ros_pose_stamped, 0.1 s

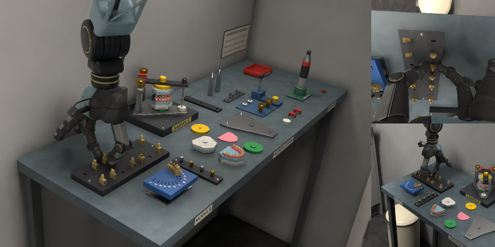R 640 406 38, 0 -1 -100, 96 28 0, 20, tips 0 -23 176, 30 125 157, 0 20 178, -30 121 160. Camera -159 841 589, 68 -57 -45, -60 -79 9
pose: {position: {x: 0.6401, y: 0.4056, z: 0.0376}, orientation: {x: 0.600, y: 0.800, z: -0.003, w: 0.000}}
gripper: {position: 0.0196}
thumb: {thumb_x: 0.0000, thumb_y: -0.0229, thumb_z: 0.1758}
index: {index_x: 0.0303, index_y: 0.1248, index_z: 0.1567}
middle: {middle_x: 0.0000, middle_y: 0.0200, middle_z: 0.1780}
ring: {ring_x: -0.0303, ring_y: 0.1211, ring_z: 0.1602}

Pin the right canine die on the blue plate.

pose: {position: {x: 0.6402, y: 0.4055, z: 0.0365}, orientation: {x: 0.600, y: 0.800, z: -0.002, w: 0.001}}
gripper: {position: 0.0111}
thumb: {thumb_x: 0.0000, thumb_y: -0.0179, thumb_z: 0.1758}
index: {index_x: 0.0303, index_y: 0.1255, index_z: 0.1568}
middle: {middle_x: 0.0000, middle_y: 0.0150, middle_z: 0.1780}
ring: {ring_x: -0.0303, ring_y: 0.1247, ring_z: 0.1567}
